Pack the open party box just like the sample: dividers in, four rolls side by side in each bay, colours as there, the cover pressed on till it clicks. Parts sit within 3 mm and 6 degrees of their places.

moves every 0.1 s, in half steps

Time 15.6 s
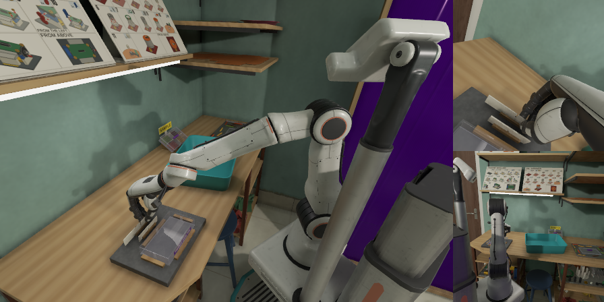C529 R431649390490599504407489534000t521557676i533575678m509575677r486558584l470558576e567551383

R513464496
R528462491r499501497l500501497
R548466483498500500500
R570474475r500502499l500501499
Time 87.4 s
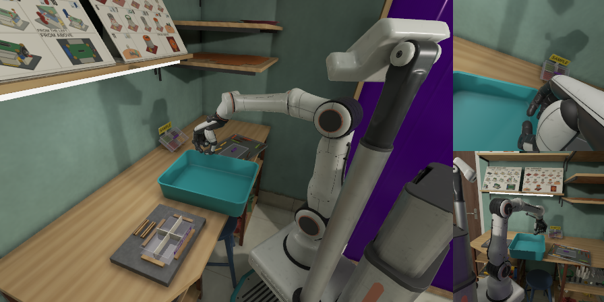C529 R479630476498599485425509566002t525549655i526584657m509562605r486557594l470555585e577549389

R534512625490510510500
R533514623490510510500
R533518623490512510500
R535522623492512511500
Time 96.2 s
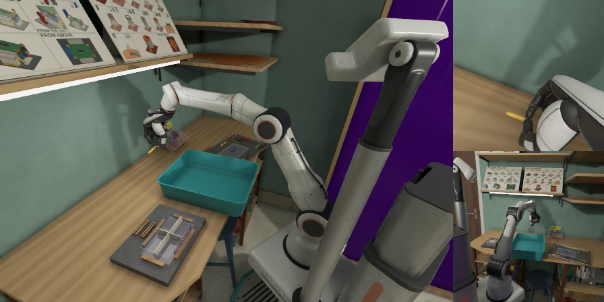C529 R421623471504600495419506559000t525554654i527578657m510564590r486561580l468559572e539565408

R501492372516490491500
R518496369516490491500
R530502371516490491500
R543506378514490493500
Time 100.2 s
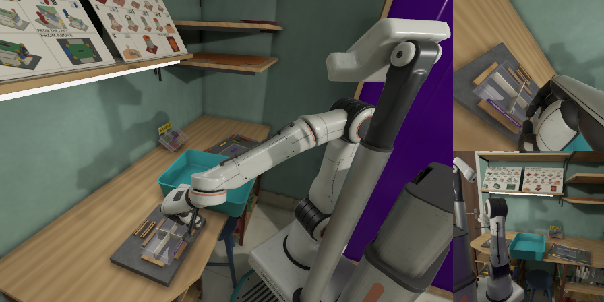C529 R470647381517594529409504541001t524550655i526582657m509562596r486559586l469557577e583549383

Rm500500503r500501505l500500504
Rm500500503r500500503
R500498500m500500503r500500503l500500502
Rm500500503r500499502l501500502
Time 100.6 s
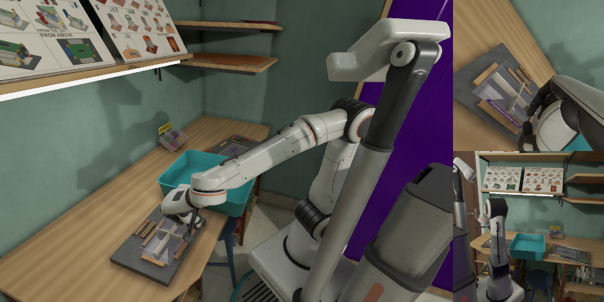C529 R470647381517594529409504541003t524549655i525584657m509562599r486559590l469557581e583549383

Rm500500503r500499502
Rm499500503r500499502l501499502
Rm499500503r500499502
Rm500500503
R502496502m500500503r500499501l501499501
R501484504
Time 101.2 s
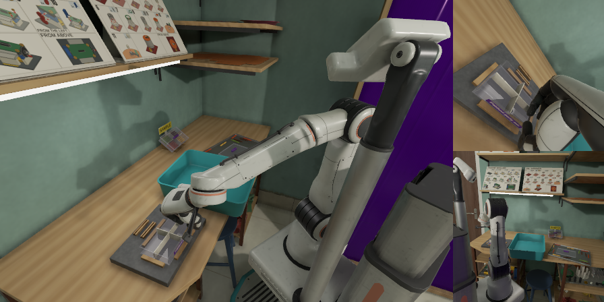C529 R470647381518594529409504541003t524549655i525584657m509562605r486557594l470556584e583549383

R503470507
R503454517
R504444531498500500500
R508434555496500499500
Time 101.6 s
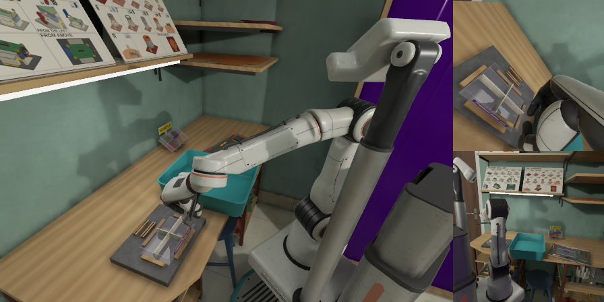C529 R470637386517594528409505541003t524549655i525584657m509562605r486557594l470555584e588549384

R511428578496500501500
R517434597494502501500
R523440611494502501500
R529452620494502501500
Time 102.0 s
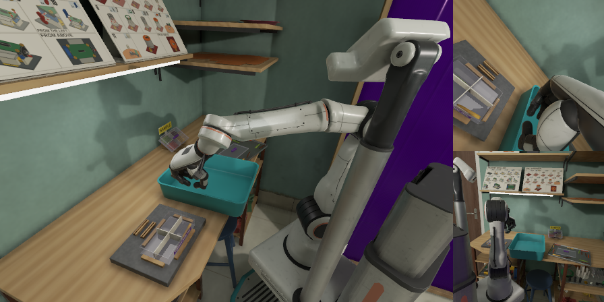C529 R474623408517596523409506541003t524549655i525584657m509562605r486557594l470555584e598550384

R536464625494502501500
R541480624493502503500i501500500
R545490625495502503500
R549502622496504501500
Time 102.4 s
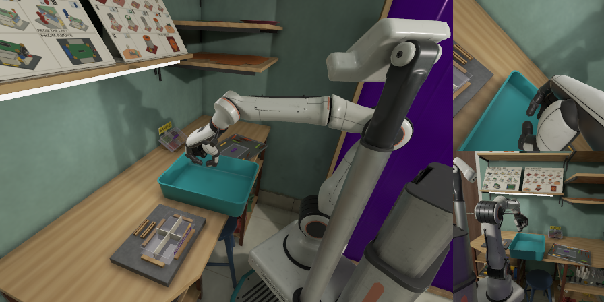C529 R484619435516597517409508541003t524549655i526584657m509562605r486557594l470555584e601551376

R552512620494504501500i499500499
R556520619494504501500
R560522620494504501500
R561524616493504503500
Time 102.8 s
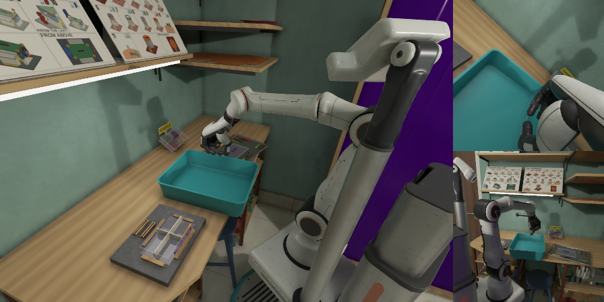C529 R496623461515598509410510543003t524549655i525585656m509562605r486557594l470555584e594550373

R563526614493504503500
R568530611494504501500
R568530609494504501500
R568532609494504501500
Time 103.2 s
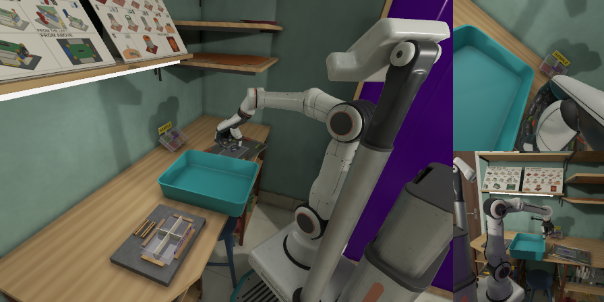C529 R511630485513599502411511545003t524549655i525585656m509562605r486557594l470555584e583549382

R567534607492506500500
R570536608492506498500
R571536606494504499500i500499500
R571534606494504501500
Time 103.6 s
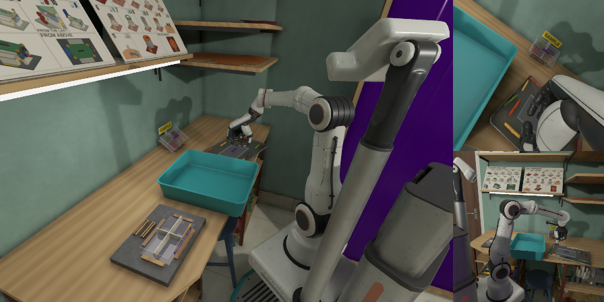C529 R526637508513599495413514547003t524549655i525584656m509562605r486557594l470555584e577551400

R571534606494504501500i501500500m499500500
R571534606494504501500
R571534606494504501500
R571534606494504501500
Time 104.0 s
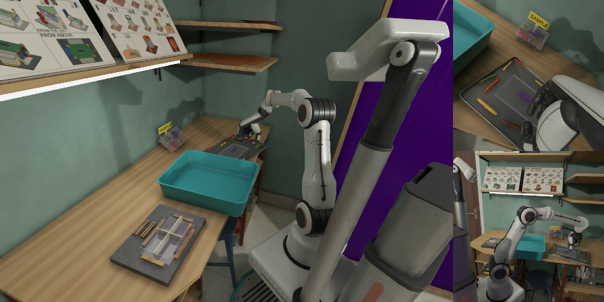C529 R542645532511599488414516548003t524549655i526584656m508562605r486557594l470555584e577559424

R568534607496504501500
R560528598496504501500i499500500m501500500
R552524588496502501500
R543522574498502500500
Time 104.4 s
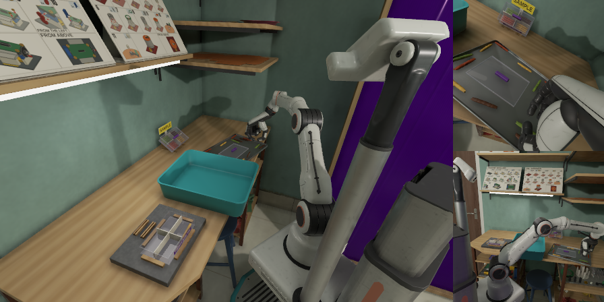C529 R555651552509598482414517549003t524549655i526584656m509562605r486557594l470555584e581576447

R532520555500502500500
R519518538
R512518523
R504510509
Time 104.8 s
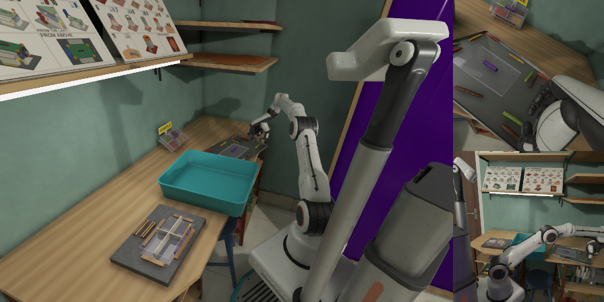C529 R559656560509598482415517549003t524549655i526584656m509562605r486557594l470555584e583587456

hold
R496496497500500500500
hold
hold
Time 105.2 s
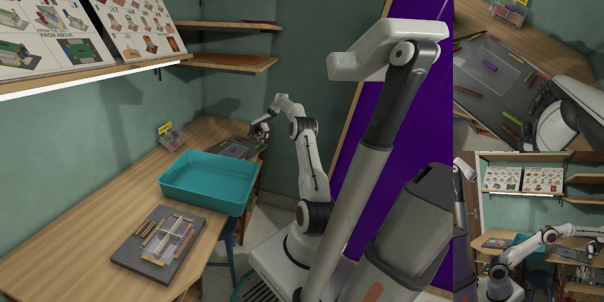C529 R559656560509598482415517549003t524549655i526584656m509562605r486557594l470555584e583588457

R500498498
hold
hold
R499496496
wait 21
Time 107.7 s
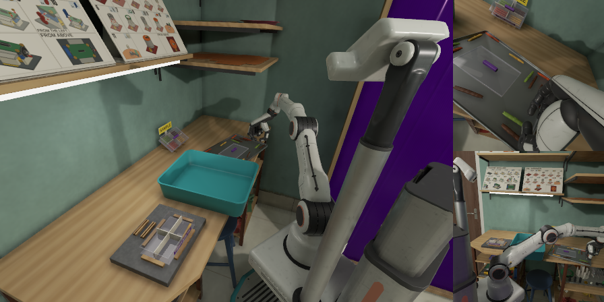C529 R559656560509598482415517549003t524549655i526584656m509562605r486557594l470555584e583588456

R492506480
R483516462502502500500
R488518469
R496516487
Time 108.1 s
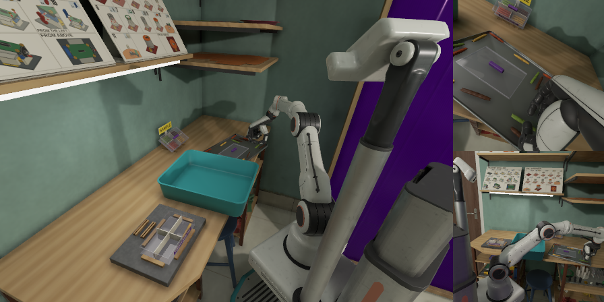C529 R557659555509598482415517550003t524549655i526584656m509562605r486557594l470555584e582581451

R500518498
R498518498
R496510501
R491502502
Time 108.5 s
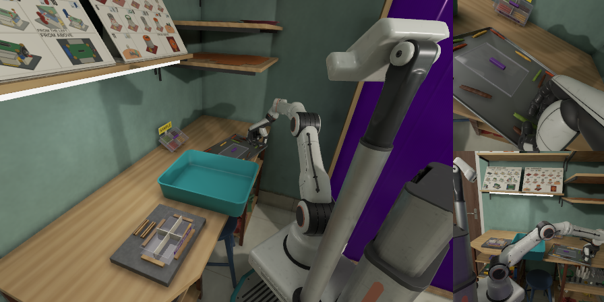C529 R556662555509598482415517550002t524549655i526584656m509562605r486557594l470555584e582581452

R491500504
R491498502
R496490499
R502482498500500502500i499501501
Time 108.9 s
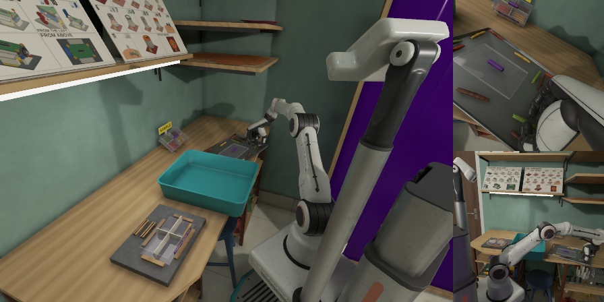C529 R555662556509598482415517550002t524549655i526584656m509562605r486557594l470555584e581582452

R511476506493502517500
R516478513484504531500
R519482518479504537500
R515482517479504535500i500499500
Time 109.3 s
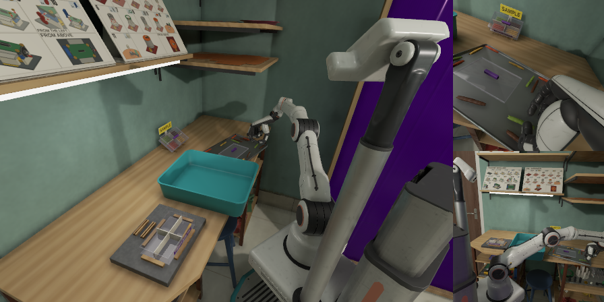C529 R556657558491596473414506551003t524549655i525585657m509562605r486557594l470555584e587593460

R511490508487502524500
hold
hold
hold
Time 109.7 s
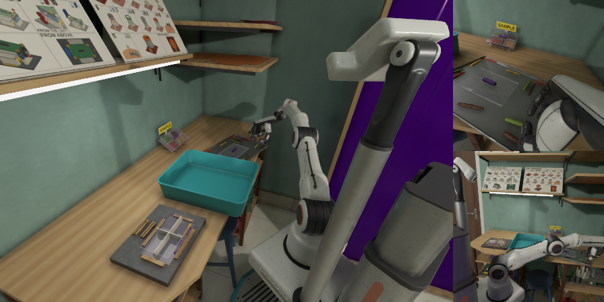C529 R557656559481593468414500551002t524549655i525584657m509562605r486557594l470555584e590602464

R492500490506496491500
R485500481512492480500
R483498474515490474500
R485502475515488474500
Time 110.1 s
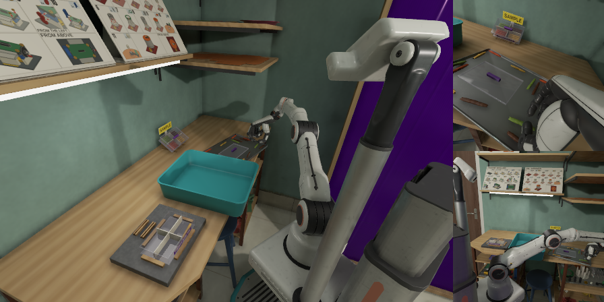C529 R555657557493596474412507547002t524549655i525584657m509562605r486557594l470555584e586592459

R484502476515488476500
R486502477515488476500
R491508484509492485500
R495514493503498495500
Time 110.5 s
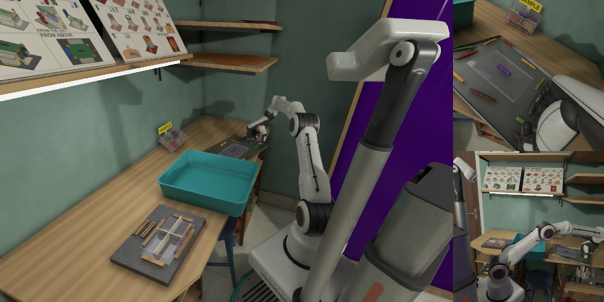C529 R553658553510598483410516541002t524549655i525584657m509562605r486557594l470555584e581582452

R500520500
R500518500
R496510499
R492500500
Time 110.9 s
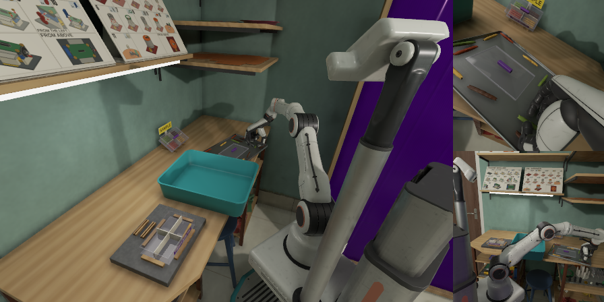C529 R553662553510598483411517541002t524549655i525583656m509562605r486557594l470555584e581583453

R489500502i500501500
R491498502
R498490500
R504482499500502502500
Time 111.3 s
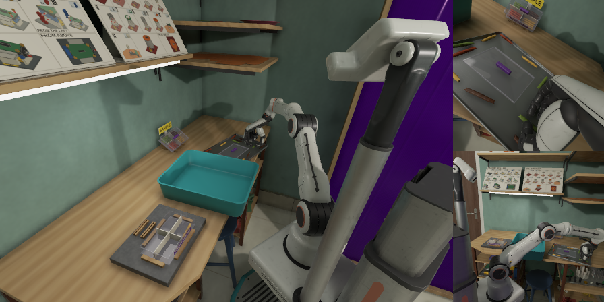C529 R552662554510598483411517541002t524549655i526584656m509562605r486557594l470555584e580583453

R511478506496508511500
R515482515490514520500
R519488518487518524500
R519488518487520526500
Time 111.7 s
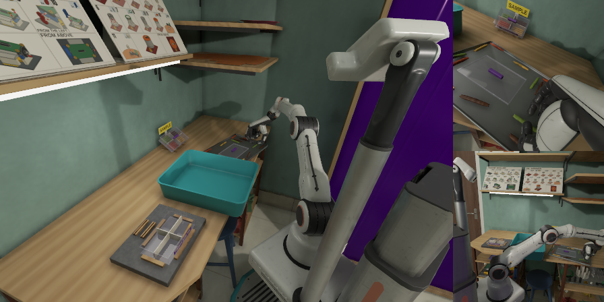C529 R554658556496597476413509549002t524549655i526584656m509562605r486557594l470555584e584588457

R519486518487520526500
R517488516487518522500
R511492508491512515500
hold
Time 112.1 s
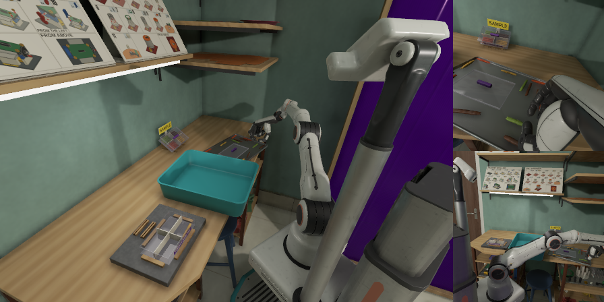C529 R556656560478593469419500559002t524549655i526584656m509562605r486557594l470555584e590595461

R498498498
hold
R500500498500498498500
R498512498499490496500
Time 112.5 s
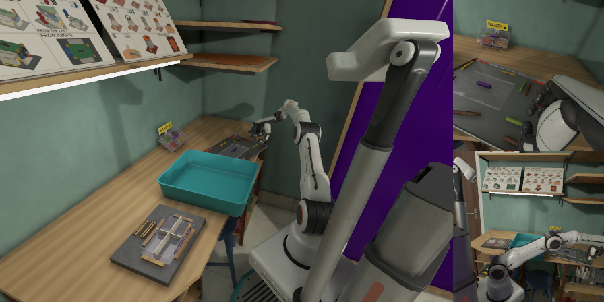C529 R556656560478593469419500559002t524549655i526584656m509562605r486557594l470555584e590596461

R496524499497484493500
R496528497497488495500
R499522496
R501512496
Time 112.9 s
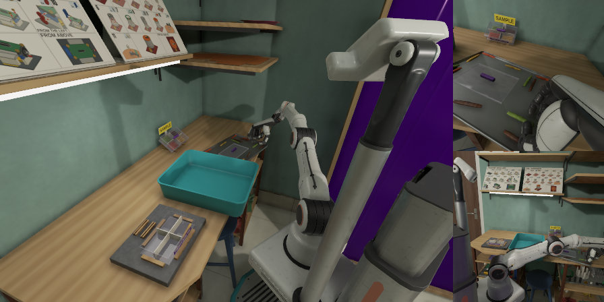C529 R556661559483593466415504552002t524549655i526584656m509562605r486557594l470555584e589603465

R500506498
hold
hold
hold
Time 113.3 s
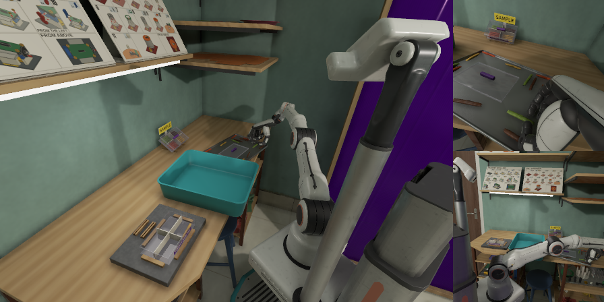C529 R556662559483593466415504552002t524549655i526584656m509562605r486557594l470555584e589604465

Rt500505500i500495500
R498500498500500500500
Ri501495500
Rt500503500i501495500
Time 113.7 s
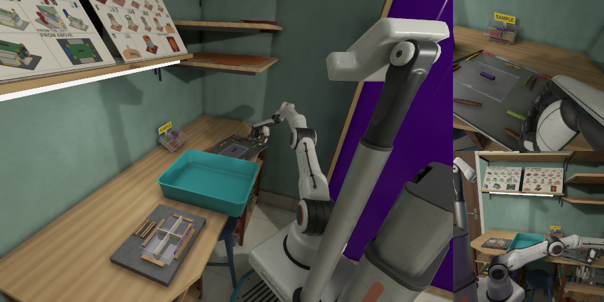C529 R556662559483593466415504552000t525554655i526579657m509562605r486557594l470555584e589604465

Rt500503500i501495500
Rt500500499i500499499
Rt500502498i500498498m500500499r500500498l500500499
R500500498t500503497i500497497m500500496r500500496l500500496
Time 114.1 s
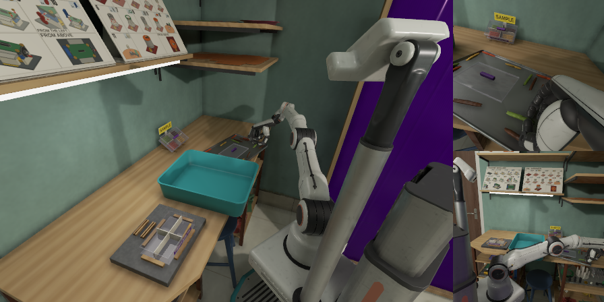C529 R556662559483593466415504552000t524553654i526578656m509562604r486557593l470555584e589604465

Rt501505498i501496498m500500495r500500496
Rm500500495r500500496l501501496
Rt501506498i501495498m500500495r500500496l501501496
Rm500500496r500500496
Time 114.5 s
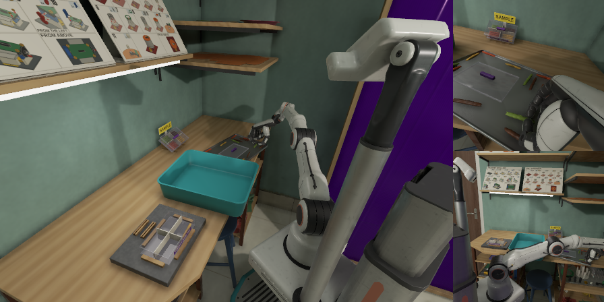C529 R556662559483593466415504552000t525554654i527578657m509562597r486557587l470556578e589604465

Rm500500496r500501496l500501497
R498494498m500500496r500501496l500501497
R499486496m500500496r499501496l500501497
R494472487t500505498m500501496r499501497l500501497
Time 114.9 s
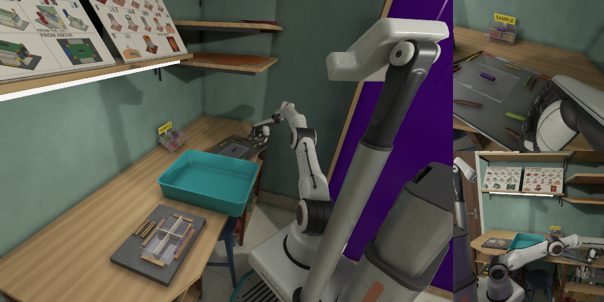C529 R556661559483592466415504552000t524554655i527578657m509562592r486558582l470558574e589604465

R488456477t500503499i500497499r499502498l500501498
R479446463m500501500r500502500l500501500
R472446447503500496500t501502499i500498499m500500502r500501501l501500502
R464446434505500497500m500500503r500500502
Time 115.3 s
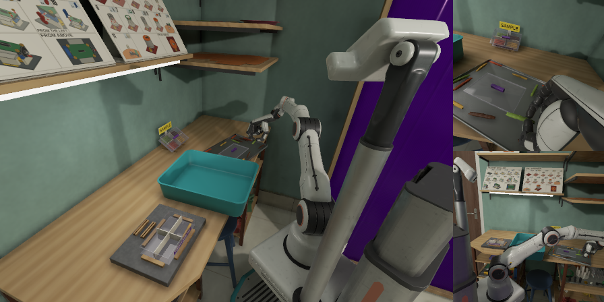C529 R551650550484593467415504553000t524554655i526578657m509563592r486559582l469559574e587589457

R460450425507498497500t501503498i501497498
R457458418507498495500t501504498m500501500r500501500
R452462411507498493500t501505498i501496498m500501498r500501498l500500499
R446464402507498493500m500501497r500501497l500501498
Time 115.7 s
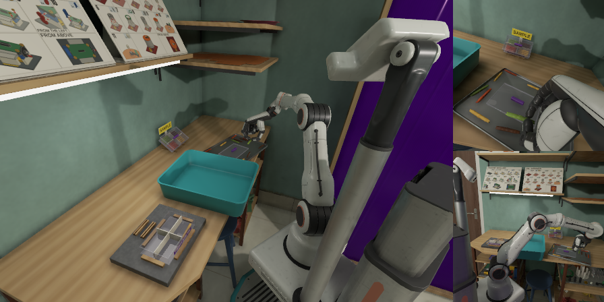C529 R541642532488595473415504552000t525554655i527578657m509564592r486560582l469558574e582568437

R441464395507498495500t501506497i501495497r499501497
R440466390507498493500i501494497m500500498
R437468384509498494500l500500499
R437470384511498494500
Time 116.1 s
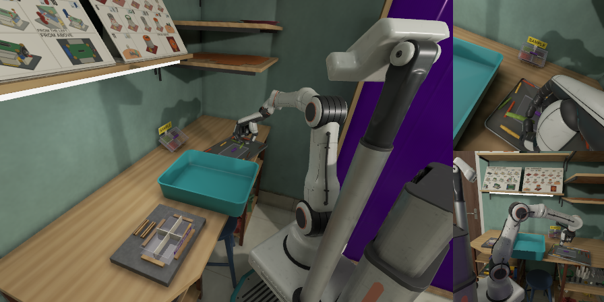C529 R527635508492598480414504552000t525554655i527578657m509564589r485561580l469559572e579554412

R438472382510498492500
R437474384510496492500
R435478383511496494500
R435480383511498494500
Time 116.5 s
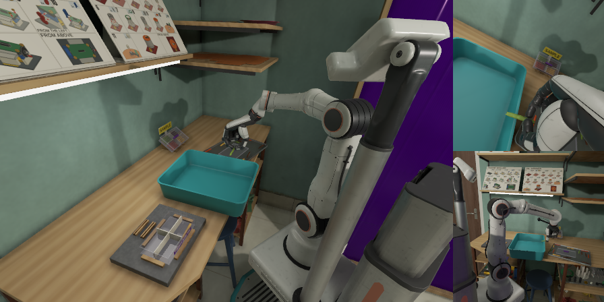C529 R513631483498599490414504551000t525554655i527578657m509564589r485561580l468559572e582549386

R437482384509498494500
R438484382509496494500
R439488384511496494500
R442490391511498494500
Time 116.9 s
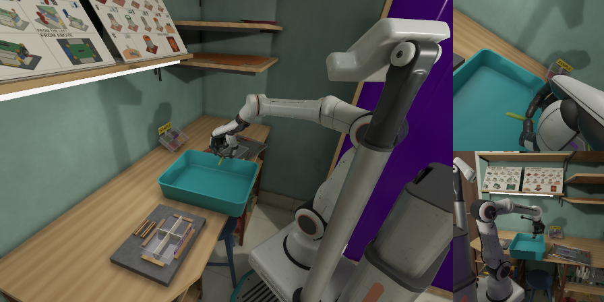C529 R500628458504600500413504550000t525554655i527578657m509564589r485561580l468559572e593551370

R441492395509498494500
R441496397509498494500
R444498399509498496500
R446500400509498496500
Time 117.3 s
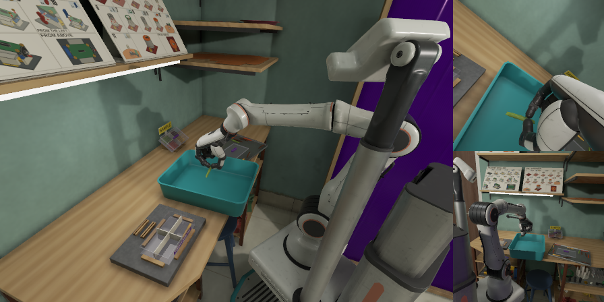C529 R487627436509599509413504549000t525554654i527578657m509564589r485561580l468559572e603552371

R446502400507498495500
R441504395507498495500
R440506392509498496500
R440508390509498496500
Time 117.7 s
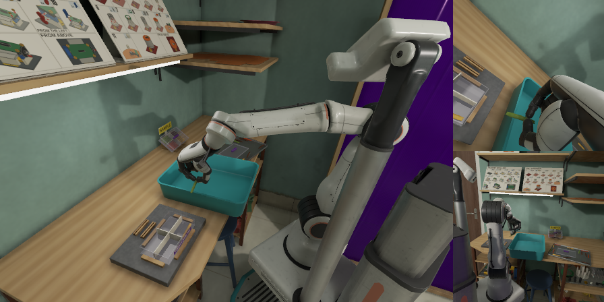C529 R474628413513598517413503549000t525554655i527578657m509564589r485561580l468559572e601551381

R437512386507498493500
R437514384507496493500
R439518386507496493500
R442518393507498495500
